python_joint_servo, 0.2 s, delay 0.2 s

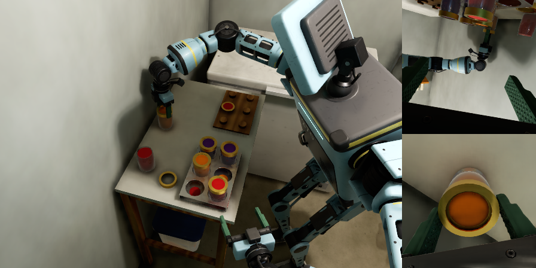R joints 125 49 -116 72 102 -76 0, 584 -410 96, 0 -1 -100, -35 94 -1, 70. L joints 115 71 -110 108 -6 50 76, 442 199 194, 2 -98 -20, 100 2 0, 100. Torso joints 430. Base. Camera 666 602 1054, -16 -65 -74, -97 23 1
right.servo_j([2.179, 0.853, -2.023, 1.263, 1.781, -1.324, -0.004])
right.gripper.move(0.070)
left.servo_j([2.004, 1.241, -1.919, 1.888, -0.098, 0.864, 1.319])
left.gripper.move(0.100)
torso.move(0.430)
base.move(0.000, 0.000, 0.000)

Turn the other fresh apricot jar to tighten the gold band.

right.servo_j([2.216, 0.847, -2.090, 1.271, 1.811, -1.283, 0.908])
right.gripper.move(0.058)
